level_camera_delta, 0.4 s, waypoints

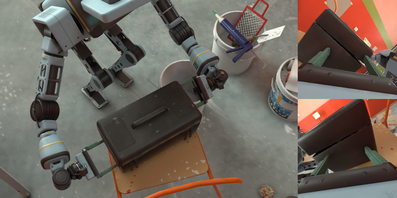R -185 1358 505, 82 14 56, 50 30 -81, 105. L 157 1324 761, -78 -22 -59, -41 -52 74, 104. Camera 1975, -1 87 49, 100 1 0

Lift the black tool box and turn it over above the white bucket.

R527482518501498499501 L487483504500507501501
